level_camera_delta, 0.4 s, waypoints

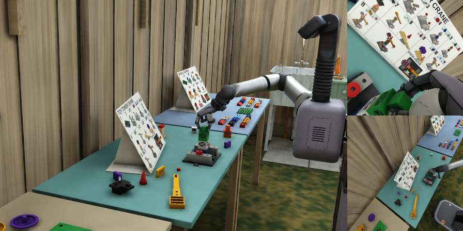R 157 508 1766, 0 100 0, -96 0 29, 19, tips 14 22 104, 20 53 105, 6 53 105, -8 36 46. Base. Camera 651, 1 25 97, 100 -4 0

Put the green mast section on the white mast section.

R500485499500500500508t500495500i500505500m500505500r500500500 B500500500
